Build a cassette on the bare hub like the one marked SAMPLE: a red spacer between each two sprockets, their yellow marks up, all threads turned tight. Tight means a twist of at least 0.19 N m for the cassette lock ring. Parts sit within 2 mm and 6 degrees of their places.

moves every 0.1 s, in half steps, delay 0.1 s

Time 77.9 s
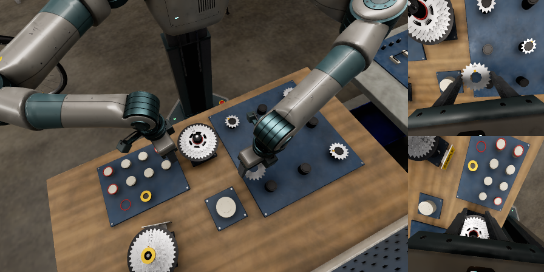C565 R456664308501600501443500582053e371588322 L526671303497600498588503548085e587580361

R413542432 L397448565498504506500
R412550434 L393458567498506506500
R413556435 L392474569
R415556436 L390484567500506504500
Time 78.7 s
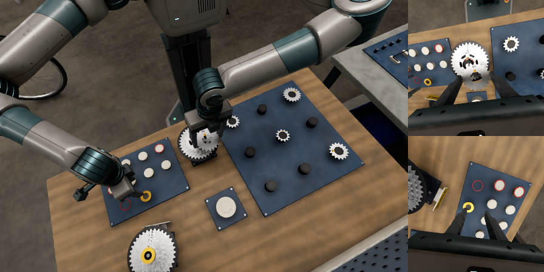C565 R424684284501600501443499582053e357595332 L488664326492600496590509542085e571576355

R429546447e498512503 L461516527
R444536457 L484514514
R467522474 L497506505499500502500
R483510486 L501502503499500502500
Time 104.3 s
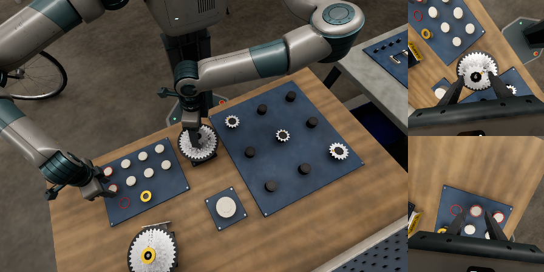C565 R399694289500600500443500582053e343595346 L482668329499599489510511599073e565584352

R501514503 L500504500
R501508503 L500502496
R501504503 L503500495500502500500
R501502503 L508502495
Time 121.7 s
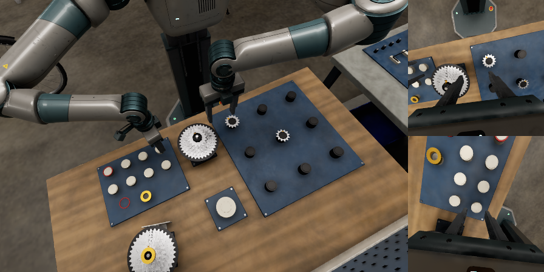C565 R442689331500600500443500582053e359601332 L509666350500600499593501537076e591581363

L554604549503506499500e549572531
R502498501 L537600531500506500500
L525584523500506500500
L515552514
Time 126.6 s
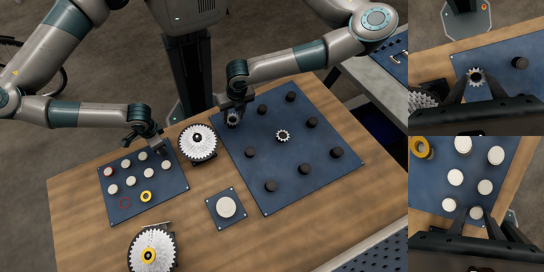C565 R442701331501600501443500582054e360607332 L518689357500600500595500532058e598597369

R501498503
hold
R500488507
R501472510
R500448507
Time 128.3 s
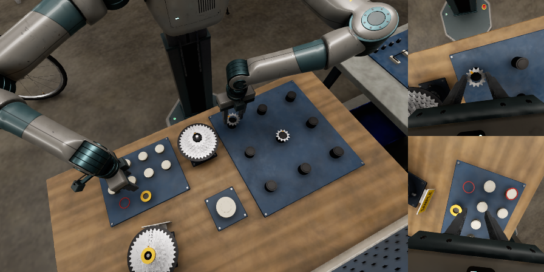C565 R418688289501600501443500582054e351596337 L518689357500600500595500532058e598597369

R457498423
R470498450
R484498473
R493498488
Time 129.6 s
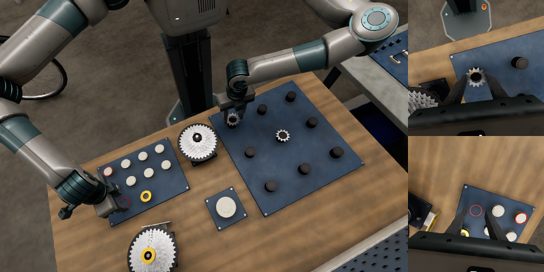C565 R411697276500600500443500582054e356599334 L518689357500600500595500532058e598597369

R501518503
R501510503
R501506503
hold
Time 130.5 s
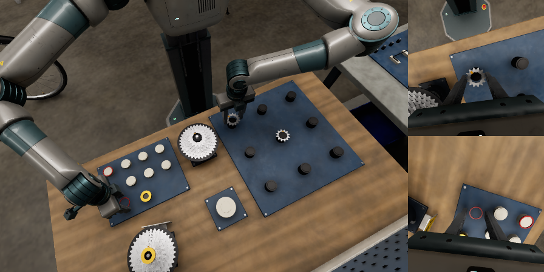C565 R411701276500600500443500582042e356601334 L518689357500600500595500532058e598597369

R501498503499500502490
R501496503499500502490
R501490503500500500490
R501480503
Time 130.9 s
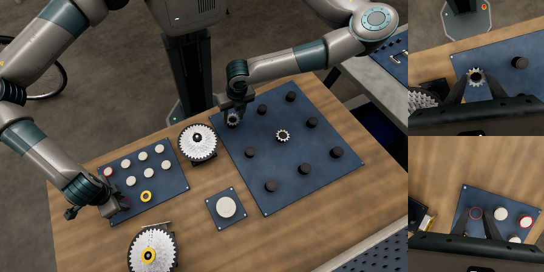C565 R411701276499600500443500582039e356601334 L518689357500600500595500532058e598597369

R501458503
R506438506
R520428517
R540432530
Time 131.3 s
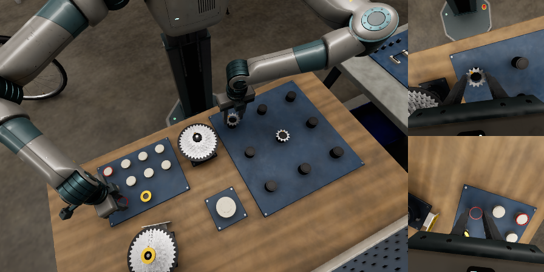C565 R411695276500600500443500583039e355598335 L518689357500600500595500532058e598597369

R564440548e509480489
R583444563498500499500e514480485
R594448572e523484479
R597448574e531490474
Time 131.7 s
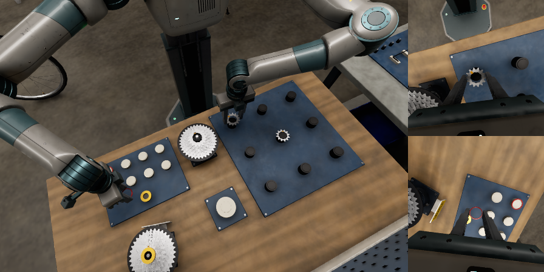C565 R421684283500600499443501582039e355594334 L518689357500600500595500532058e598597369

R599448575e539490468
R599448575498500499500
R599448575
R597450574
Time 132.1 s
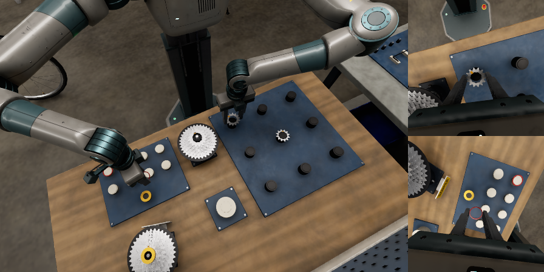C565 R438675296500600498443502582039e360592330 L518689357500600500595500532058e598597369

R599452575
R601456576501498498500e574486455
R602464577499498497500
R604476579
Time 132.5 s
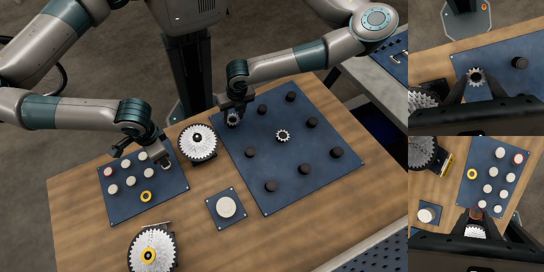C565 R458665311501600496443503582039e375590320 L518689357500600500595500532058e598597369

R604488579498500499500
R602496577
R586506567498500499500e600514469
R566514552e578512479
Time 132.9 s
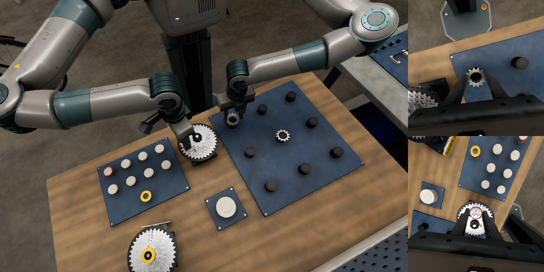C565 R476663324501600495443505582039e394591313 L518689357500600500595500532058e598597369

R537518531
R516514515
R504508505
hold
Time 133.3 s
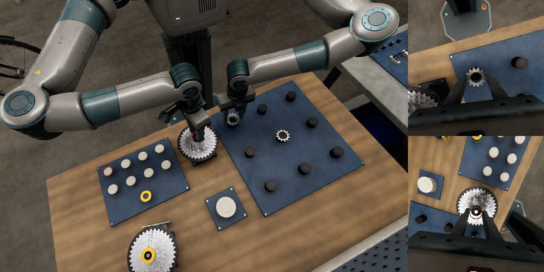C565 R483666329502600495443505582039e400593312 L518689357500600500595500532058e598597369

hold
hold
hold
R497502501499500497500
R494506501500500496500
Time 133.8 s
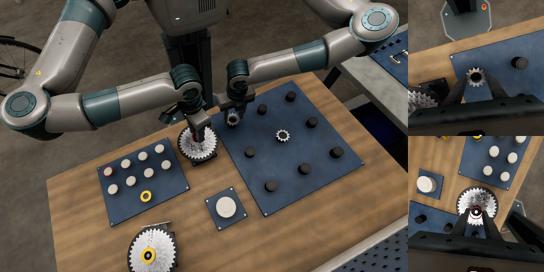C565 R483667329502600495443505582039e400593312 L518689357500600500595500532058e598597369

R494510501
R497510501
R500508500502500501500
R503504499503502502500
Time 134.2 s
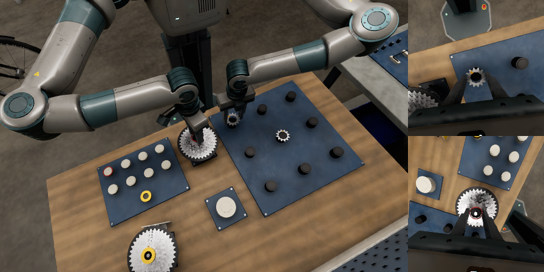C565 R482668329504600496443506582039e398594312 L518689357500600500595500532058e598597369

R502502501507502504500
R501502503506500506500
R501500503504500505500
R501500503
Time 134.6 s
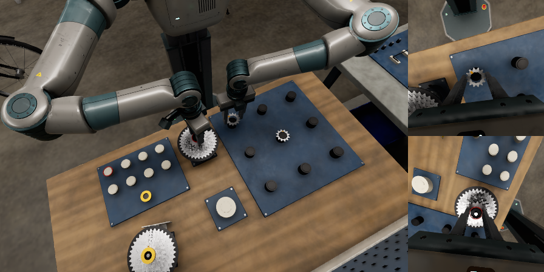C565 R483669329501600499443501582039e399595312 L518689357500600500595500532058e598597369

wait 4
R499500502
hold
hold
R499498502
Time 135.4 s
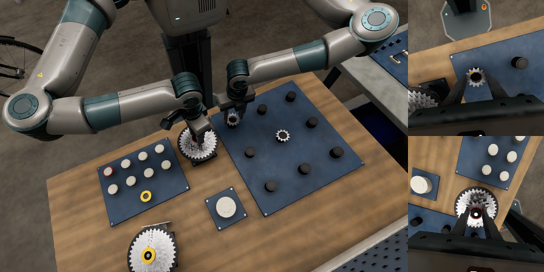C565 R482670329501600500444500583039e399595312 L518689357500600500595500532058e598597369

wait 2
R499502502
R499506502
R499508502
R499504502500500500511
hold
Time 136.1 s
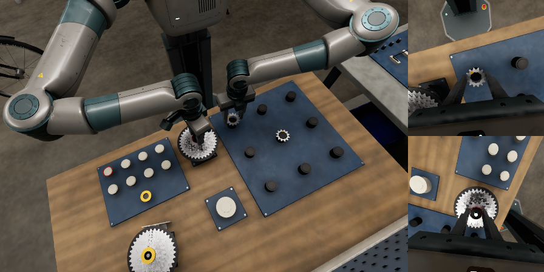C565 R482671329501600500444500583039e399596312 L518689358500600500595500532058e598597369

hold
hold
L499496502
R501486503 L492478495499504502500
R498472503500500500503 L483456486498510503500
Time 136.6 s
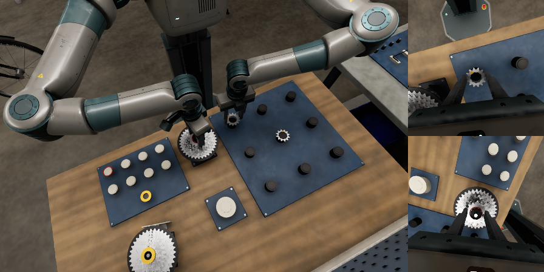C565 R482671329501600500444500583050e399596312 L518689357500600500595500532058e598597369

R488452500 L470428476498516503500
R472442496 L458408469498520506500
R437456488 L446400458498524506500
R403478481e401480532 L436402452498526506500
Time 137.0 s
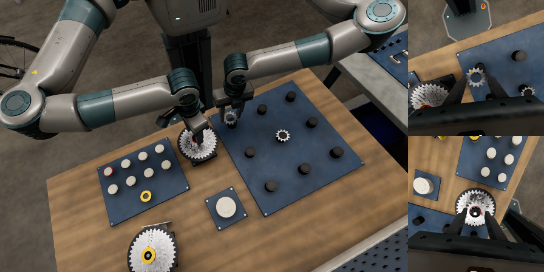C565 R480664328501600500444500583053e396592312 L513678353498600499597503524058e595590366

R383498475e381490545 L422424440498526506500
R378506472e380494554 L409448430499526509500
R380514473e380500561 L404474424499526509500
R381522474e386504567 L407492423499526509500
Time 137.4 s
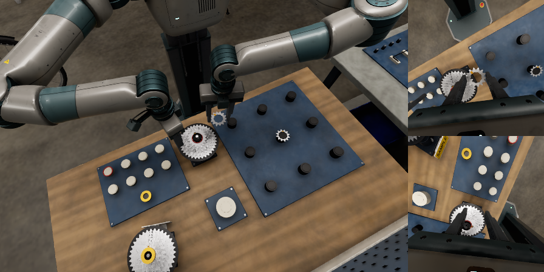C565 R462662324501600500444500583053e376589320 L500664343494600500599506508058e586581360

R385530476e396504569 L421506435497522508500
R387538475 L440516450497518508500
R389544477 L465518473497512505500
R390548475 L488514490498508503500
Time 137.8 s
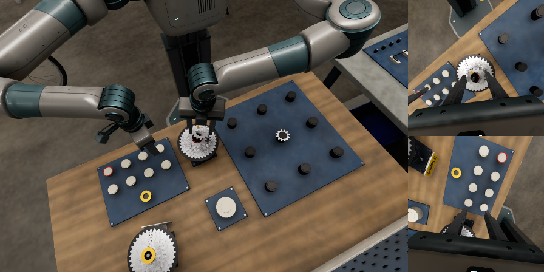C565 R438668318501600501444500583053e353590335 L484665330488599501599512493058e571585354

R392550476499500502500 L498506499
R390550475 L501502503
R389550477
R390550475
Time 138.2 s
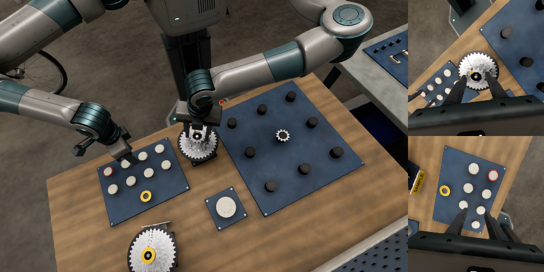C565 R421677314501600501444500583053e343592345 L483666329487599501599513490058e571586354

R390550475
R395548475
R409540479
R429530485
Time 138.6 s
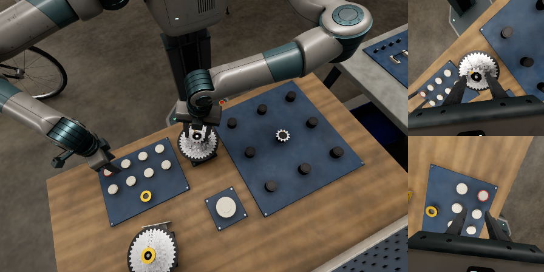C565 R398687308501600501444500583053e333591358 L483666329488599501599512490058e571586354

R453520491
R476510497
hold
hold
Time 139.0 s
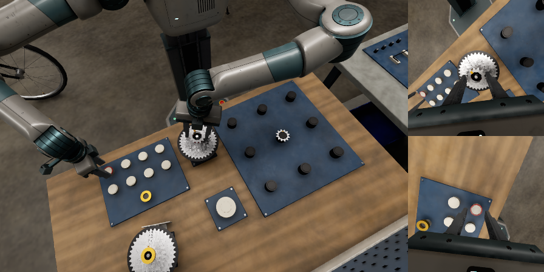C565 R390691306501600500444500583053e332591360 L483666329488599501599512490058e571586354

R501498503
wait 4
R503496502
hold
hold
R501496503
hold
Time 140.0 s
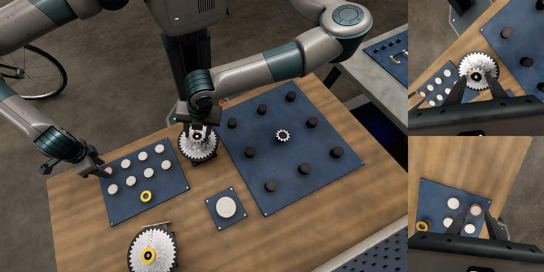C565 R390691306500600500444500583053e332591360 L483666329488599501599512490058e571586354

hold
R501510503 L505504503503500499500
R501520503499500502500 L507510504504502500500
R501526503 L504512505
R502520501e510502485 L502510504
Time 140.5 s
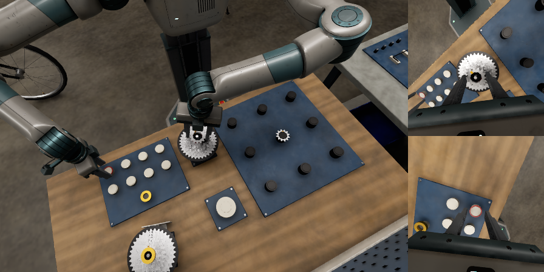C565 R390693307500600500444500583053e332592360 L483668329488599503599513490058e571587354

R502514501 L497506505
R502506501 L495502504
R501504503 L493502500
L495502497501502498500
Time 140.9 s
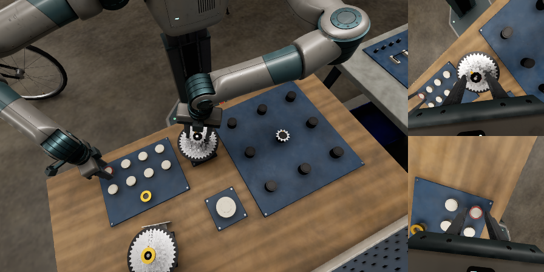C565 R390696306500600500444500583053e333592358 L483669329488599503599512490058e570588354

L496504500500502496500
L500502504498500489500
L502502504497498486500
L503500502498498485500
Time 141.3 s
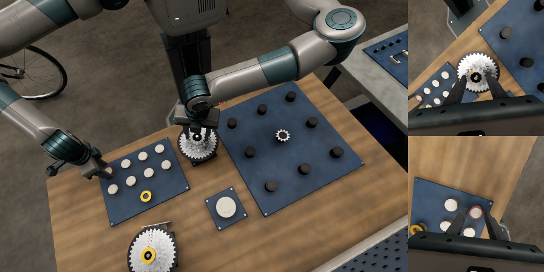C565 R390697306500600500444500583053e333592358 L483670329494600502599507490058e566587353

L503500502499498490500
L503498502
hold
hold
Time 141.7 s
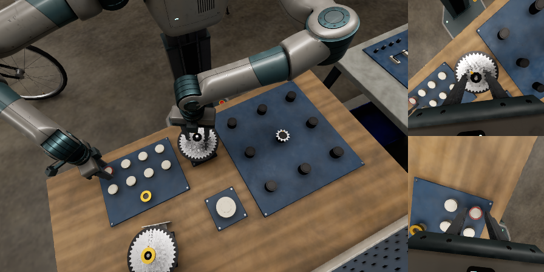C565 R390697306500600500444500583053e333592358 L483670329498600502600502491058e564585352

hold
L502500504
R502498501 L502502504
L502504504
hold
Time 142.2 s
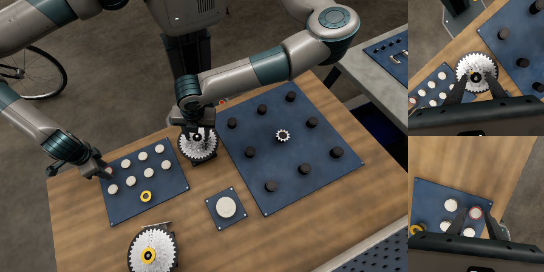C565 R390697306500600500444500583053e333592358 L483670329498600502600502491058e564586352

hold
R502496504500500500460 L502498504500500500511
R502496504500500500460
R501498503500500500461
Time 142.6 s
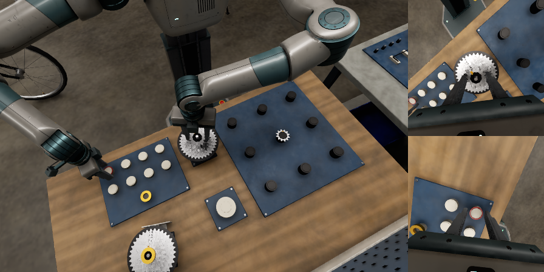C565 R390697306500600500444500583039e333592358 L483670329498600502600502491067e564586352

R502498501
hold
R501490503 L502486501
R501482503 L503472502
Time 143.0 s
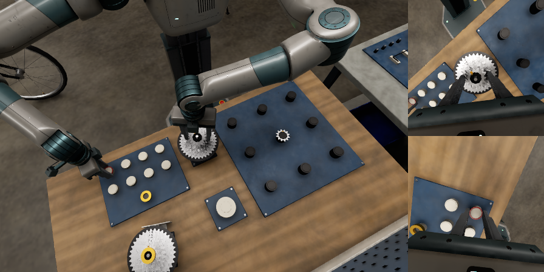C565 R390697306500600500444500583039e333592358 L483670329498600502600502491069e564586352

R501468503 L515452502500498500500
R505458503 L533444507500494500500
R525448509 L568456513498488499500
R551444516 L601480517498484499500e587478532
